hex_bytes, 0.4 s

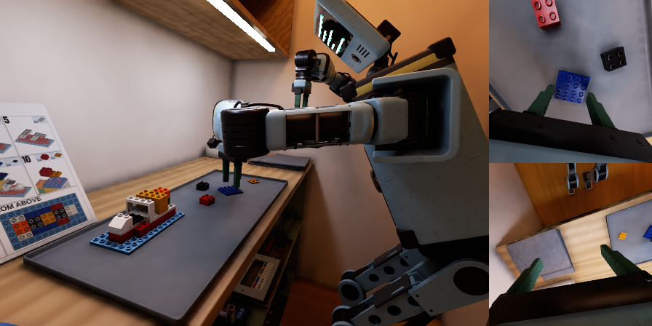R 243 0 1102, 1 100 0, -46 0 -89, 110. L -31 244 801, 0 100 -1, -54 1 84, 62. Camera 1125, 1 22 98, 100 -6 0

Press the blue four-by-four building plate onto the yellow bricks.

8008008008008008000007F1809849800800800708
